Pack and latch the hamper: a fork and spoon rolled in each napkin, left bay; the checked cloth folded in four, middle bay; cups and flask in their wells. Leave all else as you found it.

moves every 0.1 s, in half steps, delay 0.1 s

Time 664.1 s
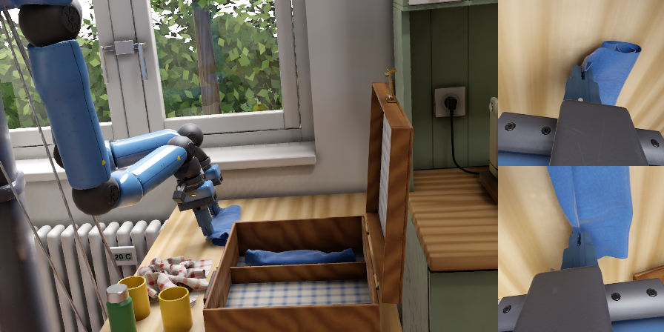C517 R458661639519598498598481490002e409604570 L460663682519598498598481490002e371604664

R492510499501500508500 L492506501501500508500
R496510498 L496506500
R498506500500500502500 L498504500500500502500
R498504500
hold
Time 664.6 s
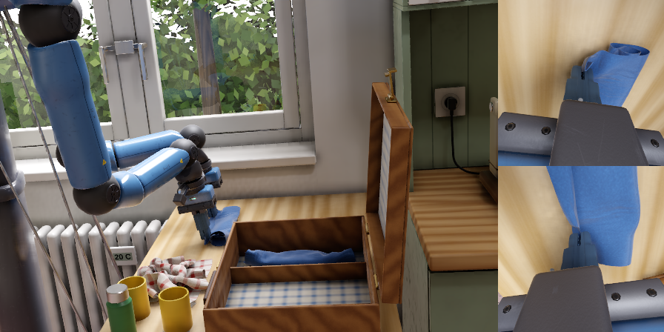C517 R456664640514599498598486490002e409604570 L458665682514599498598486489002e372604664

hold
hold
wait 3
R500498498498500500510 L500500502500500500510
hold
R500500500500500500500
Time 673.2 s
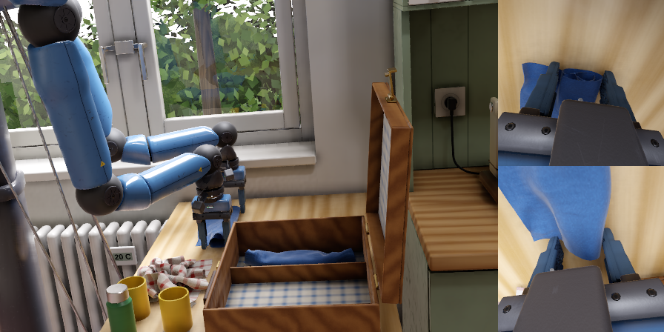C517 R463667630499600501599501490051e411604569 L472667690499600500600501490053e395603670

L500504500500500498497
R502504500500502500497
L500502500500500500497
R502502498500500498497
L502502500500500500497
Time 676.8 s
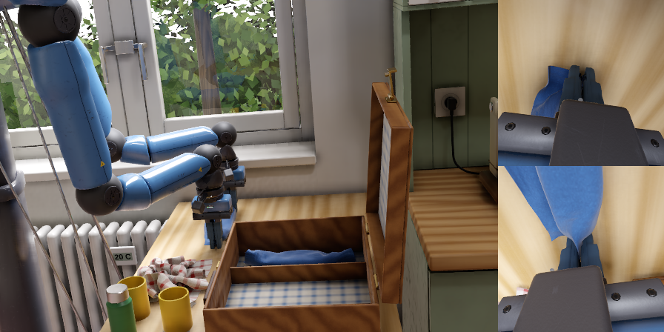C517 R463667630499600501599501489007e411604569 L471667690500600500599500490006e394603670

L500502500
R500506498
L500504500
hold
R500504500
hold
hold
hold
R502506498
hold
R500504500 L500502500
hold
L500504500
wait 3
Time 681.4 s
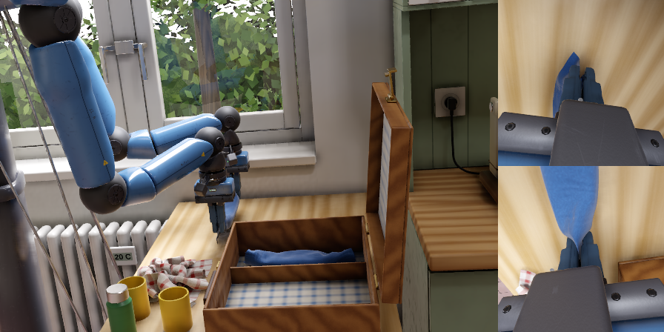C517 R466656630499600500599501489007e413604570 L475655689500600500599500490006e397602670

R500498500 L500498500
hold
hold
R502492500500504500500 L508492497500504500500
R504482498500508498500 L516484495500508500500
R508474495502510498500 L527474492500512498500
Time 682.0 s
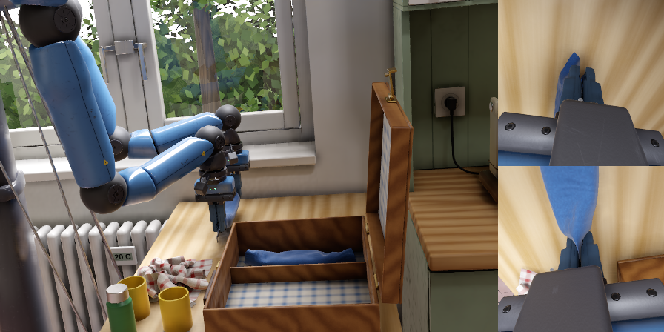C517 R466655630499600500599501488007e413604571 L476654689500600500599500489006e399602670

R509470493504514498500 L535468489500514498500
R511466493504516498500 L539466487500516498500
R511466493504516498500 L539466487500516498500
R510466495504518498500 L537468487500518498500
R510468495504518498500 L539468485500518496500
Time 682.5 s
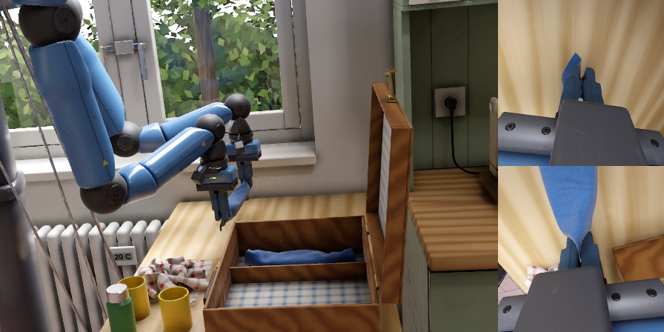C517 R469646628502600503597499475007e413604570 L485646686502600500597498476006e407600671

R510470495504518498500 L541470485500518496500
R510472497504518500500 L541472485500518496500
R510474499504518500500 L541474485500520496500
R510476497506518500500 L543476482502520496500
R508478497506520500500 L541478483502518496500
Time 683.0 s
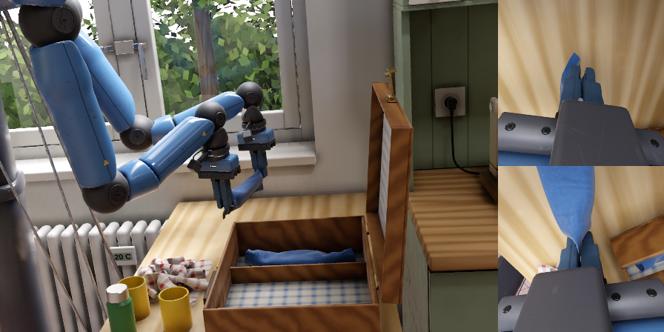C517 R472638627504600506591499459007e414603571 L497638682505600499591495459006e416596671

R508478499506520500500 L541478481502518496500
R508478501506518500500 L540478479503520494500
R506480500506518501500 L540478479503520494500
R506480500506520501500 L538480479504518496500
R508482499506520501500 L538482479506518496500
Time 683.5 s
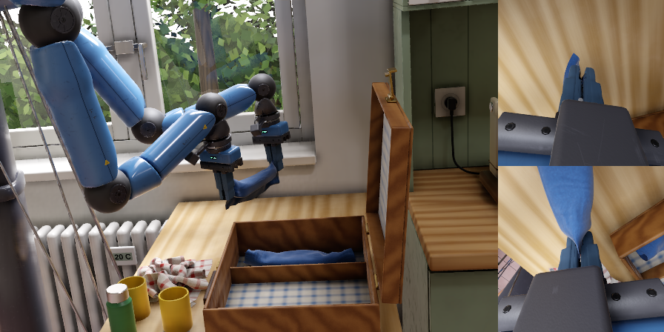C517 R474633627506599511582502443006e415603571 L508633676510600501581493442006e424592669

R508484501506518501500 L538484477505518494500
R506484503506518501500 L538484475505518494500
R506486503506518501500 L536484475505518494500
R506488501506518501500 L536488473505518494500
R506488503506518501500 L536488473508518495500
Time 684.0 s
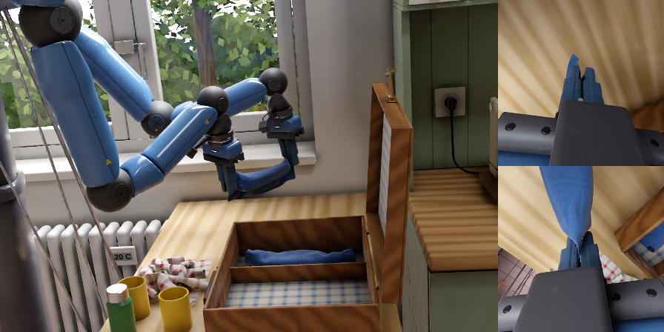C517 R476628627506599516571507430006e416603571 L518628670515599504570492429006e431587666

R506490503506518501500 L532490473508518495500
R506492503506514501500 L524492480506514496500
R504494502504508502500 L515496487504508496500
L507496493
L502498498500502500500
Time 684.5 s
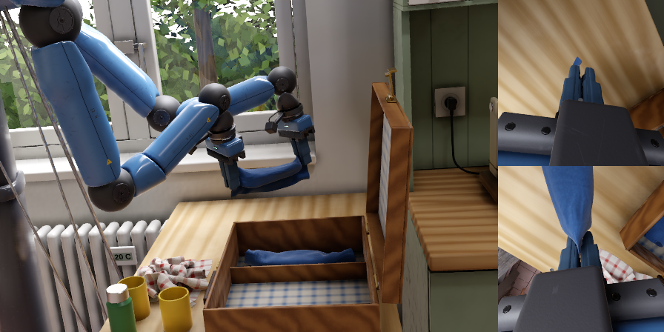C517 R478626628507598520560512421006e417603571 L526626663520598507559494420006e436584663

hold
hold
hold
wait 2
B500500499
B500500493
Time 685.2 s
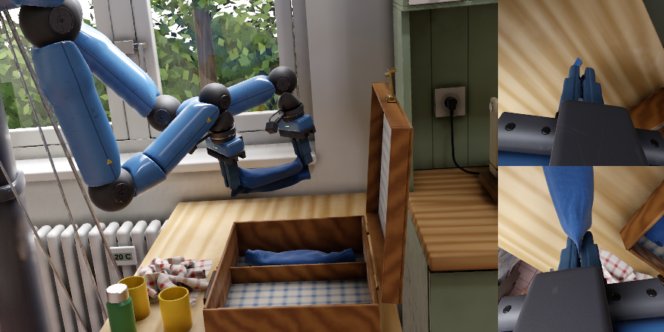C517 R478626628507598520560512421006e417603571 L527626663520598507559494419006e436583663

B500500480
B500500466
B500500453
B500500443
B500500435
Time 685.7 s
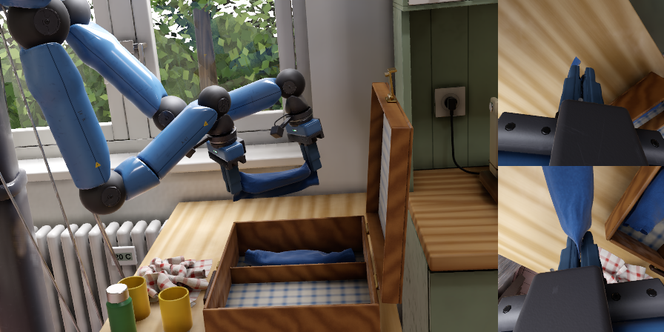C517 R479626616509598519550512414006e413603567 L532626645520598504549494413006e441583657

B500500430
B500500428
B500500428
B500500431
B500500437
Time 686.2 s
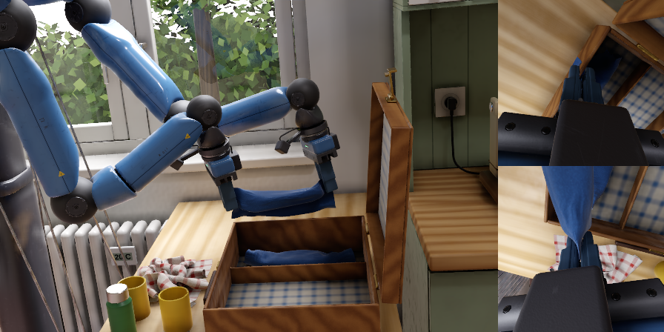C517 R477626586514598516526512404006e401603558 L536626600521598499524494403006e451583636

B500500446
B500500457
B500500470
B500500484
hold
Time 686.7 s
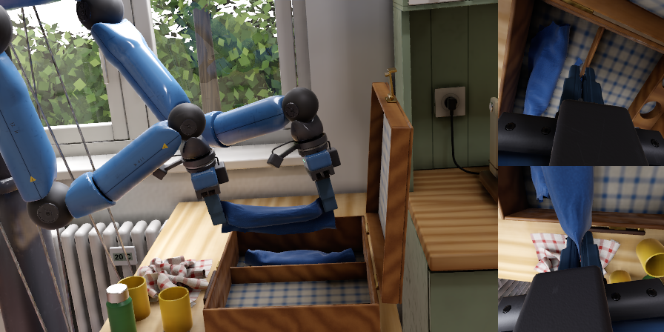C517 R472626569517598513509512401006e391603553 L532626573520598496507494400006e455583621

hold
L500500502
R500500500500502500500
hold
hold
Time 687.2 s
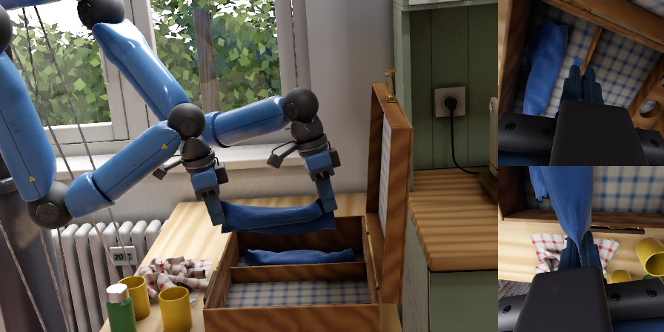C517 R472626569517598513508512401006e390603553 L532626573520598495507494400006e455583620

hold
hold
R504500506502502502500 L506500498500504500500
R513500509504506506500 L514500495500508500500
R519502512507510507500 L521502490500512498500
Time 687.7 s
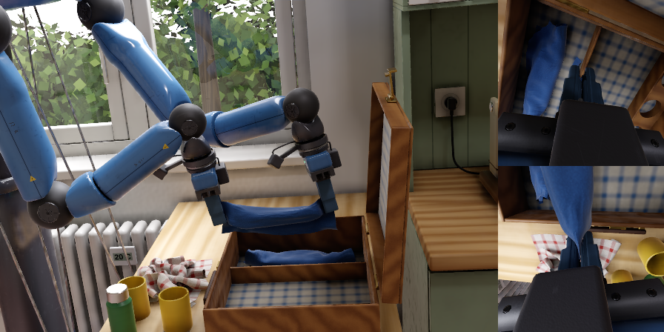C517 R473626569516598514507513401006e391603553 L533626572520598495505494400006e456583620

R525506516509512509500 L525506488500514498500
R527510516509514511500 L525508486500516498500
R525514516507514513500 L523514488498516498500
R521520512505510514500 L519520490496512496500
R515526511503506512500 L516526495496508496500
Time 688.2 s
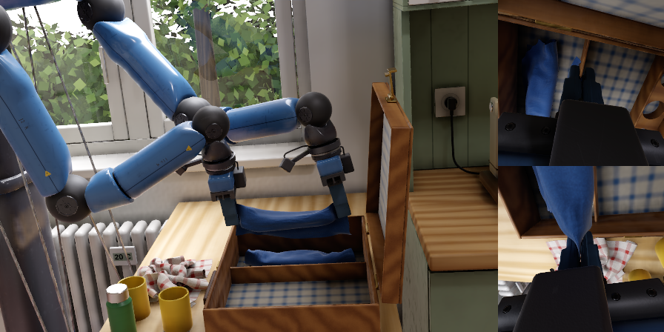C517 R480629573507598519494520402006e400601554 L539629569521597491491493401006e460579618

R511530507501504508500 L510530497496506496500
R506534503499502508500 L506532500494504497500
R504534502499502506500 L504534500494502497500
R502534502498502504500 L502534502496502496500
R500536502 L500536502
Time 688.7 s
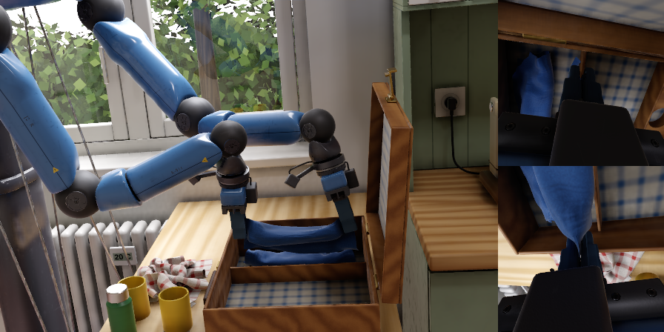C517 R482638575499598519489519402006e405599555 L542638568524596486487489402006e461579620

R500534502 L500536502
R500534502 L500534500
R498536502 L498534502
R498536504 L498534504
R501534508500500500500 L500534506
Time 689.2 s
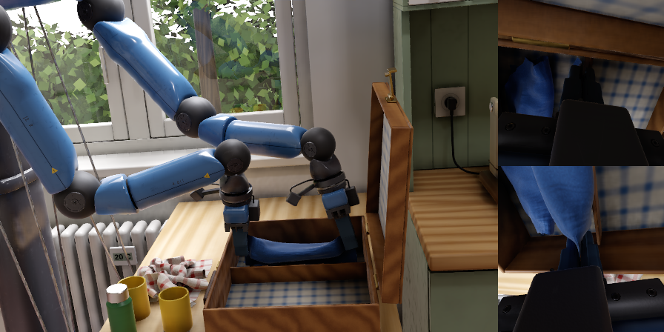C517 R482649575499598519489519402006e404599555 L542649569524596485486488402006e461579620

R501532512498500500500 L500532506
R501532512 L501532508
R501532512498500500500 L501532510
R501530512 L501530510
R501524510498500500500 L499524508
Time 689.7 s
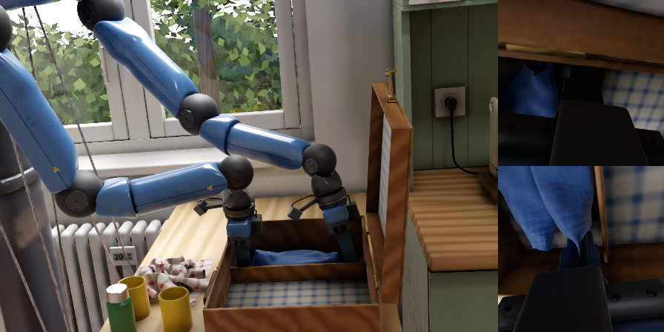C517 R483658578498598517489517402006e405599556 L542658571524596485486488402006e463577620

R500516506 L498514504
L500506502
hold
R498500500
hold
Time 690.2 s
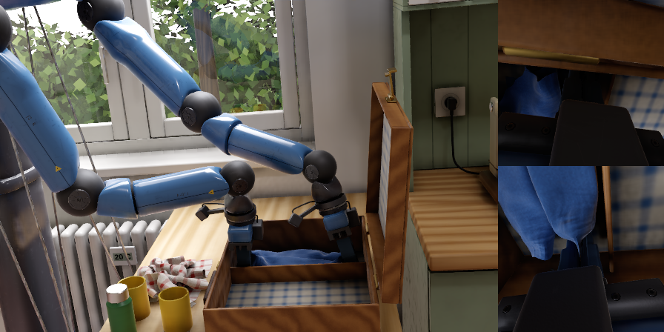C517 R483661580498599517489516402006e405599556 L542661572524596485486488402006e464576619

R500500500
hold
R500500500500500500511 L500500500500500500512
hold
hold
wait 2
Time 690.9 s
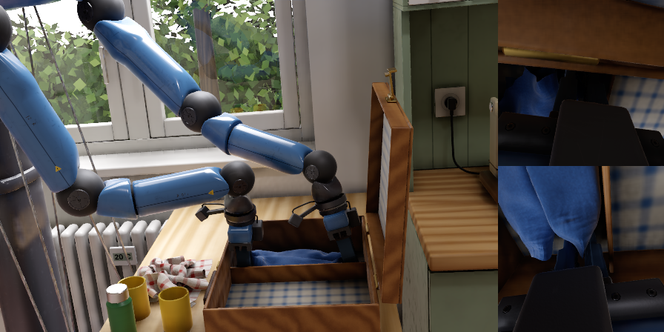C517 R483661580498599517489516402017e405599556 L542661572524596485486488402018e464576619

hold
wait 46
R500496500 L500496500
R498488500 L500488500
R498476500 L500476502
R498462500500500498500 L500460502
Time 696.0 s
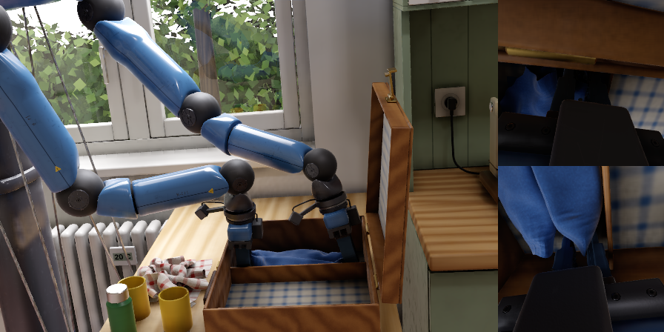C517 R483659580498599517489516402017e405599556 L542659572524596485486488402018e464576620

R498452500 L500450502
R498448498500500498500 L498446502
R500446498502500496500 L494448504502498502500
R500448496501500494500 L493448509504498504500
R497452492500498494500 L489450513504498504500
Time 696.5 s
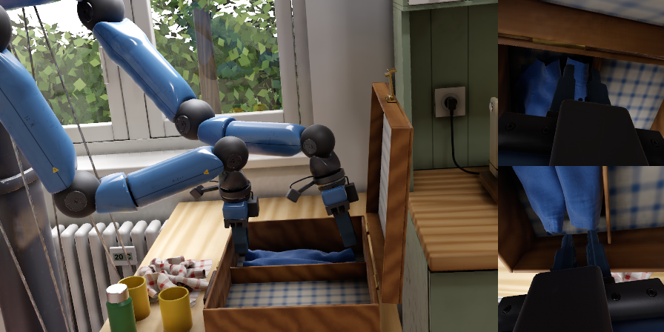C517 R482646579501598517489517402017e404599556 L542645573524596486487489401018e460581622

R495458488498498494500 L484456523504496506500
R493466487496498494500 L479462532504494506500
R493474485494496497500 L475470538504494506500
R493480485494496497500 L473478542504494506500
R491484483494496497500 L474482546504492506500
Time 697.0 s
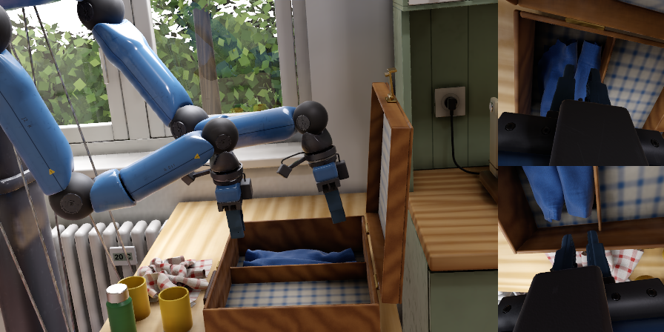C517 R481636576506599514493514401017e402600555 L537635581520598491492492401018e456585625

R491488483494496497500 L474486544505492508500
R493492485496498496500 L479492534502494506500
R495498490496498498500 L486494523502496504500
R498500496
hold
